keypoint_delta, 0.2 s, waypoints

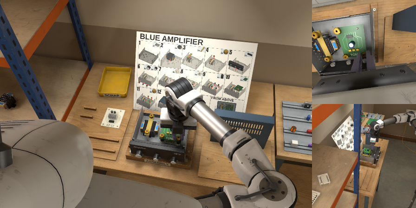R 36 874 577, 0 100 1, 99 0 -11, 13. Base. Camera 961, -3 77 63, 100 4 0

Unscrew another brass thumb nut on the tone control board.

R500499500485500489515500510 B500500500
